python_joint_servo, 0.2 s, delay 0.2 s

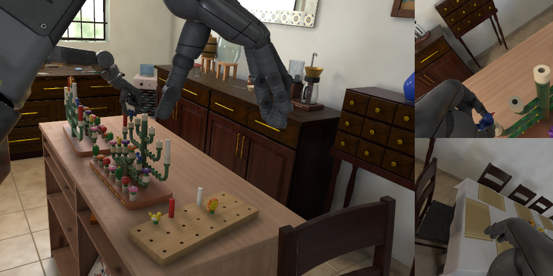R joints 116 54 -62 91 -97 109 -146, 438 -318 535, 0 0 -100, 100 0 0, 96, tips 15 -12 123, 21 106 124, 4 106 125, -13 107 122, -28 104 102. L joints 44 105 -58 73 124 -49 -17, 329 698 231, 3 -17 -99, -95 -31 2, 7, tips 15 -31 124, 16 -61 125, 7 -45 63, -10 -43 56, -22 -42 50. Torso joints 375. Base. Camera 352 -688 637, 19 92 -34, 98 -17 8
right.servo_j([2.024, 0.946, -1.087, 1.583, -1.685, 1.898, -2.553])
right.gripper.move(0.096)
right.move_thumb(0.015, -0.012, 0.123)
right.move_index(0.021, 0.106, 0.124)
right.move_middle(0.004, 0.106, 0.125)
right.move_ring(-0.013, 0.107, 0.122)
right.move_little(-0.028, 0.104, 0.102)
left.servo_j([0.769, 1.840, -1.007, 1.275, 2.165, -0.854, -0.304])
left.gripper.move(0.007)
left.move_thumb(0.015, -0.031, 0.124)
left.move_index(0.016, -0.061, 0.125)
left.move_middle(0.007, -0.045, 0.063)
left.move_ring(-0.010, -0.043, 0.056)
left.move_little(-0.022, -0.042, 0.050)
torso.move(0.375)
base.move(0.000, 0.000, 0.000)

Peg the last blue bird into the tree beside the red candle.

left.servo_j([0.772, 1.834, -1.037, 1.278, 2.177, -0.826, -0.317])
left.gripper.move(0.000)
left.move_thumb(0.016, -0.041, 0.121)
left.move_index(0.016, -0.052, 0.123)
left.move_ring(-0.011, -0.043, 0.055)
